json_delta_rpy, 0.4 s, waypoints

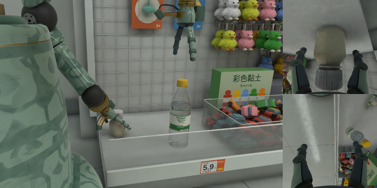R 422 43 315, 0 0 -100, 0 100 0, 83, tips 0 -50 96, 0 49 97. L 310 310 39, 46 45 -76, -70 72 0, 83, tips 0 50 96, 0 -49 96. Camera 210 -453 382, 22 93 -29, 97 -23 2

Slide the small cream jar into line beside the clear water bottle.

{"right": {"rotation": {"roll": 0.0, "pitch": -0.1, "yaw": 0.0}}, "left": {"position": {"x": -0.1, "y": 0.1, "z": 0.1}, "grip": 0.64, "thumb": {"thumb_x": 0.0, "thumb_y": -16.7, "thumb_z": 0.4}, "index": {"index_x": 0.0, "index_y": 20.6, "index_z": 0.4}}}
